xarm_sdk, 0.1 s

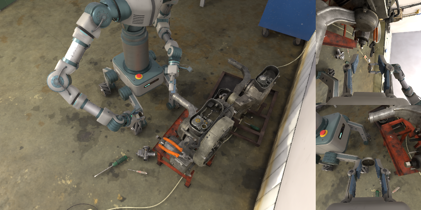R 368 -230 425, -21 74 -63, 97 10 -21, 36. L 385 -12 509, 66 -58 -47, 21 -46 86, 53. Base. Camera 1030 -596 1575, -47 35 -81, 60 80 0
right.set_servo_cartesian([368.3, -229.9, 425.1, -162.0, -48.1, 82.5])
right.set_gripper_position(319)
left.set_servo_cartesian([384.8, -12.0, 509.4, 118.8, -10.7, 43.1])
left.set_gripper_position(469)
base.move(0.0, 0.0, 0.0)

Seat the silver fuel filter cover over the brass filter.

right.set_servo_cartesian([381.9, -189.8, 443.5, -160.8, -59.1, 84.6])
right.set_gripper_position(270)
left.set_servo_cartesian([390.2, -20.6, 513.0, 111.8, -8.9, 43.8])
base.move(0.0, -0.1, 0.0)
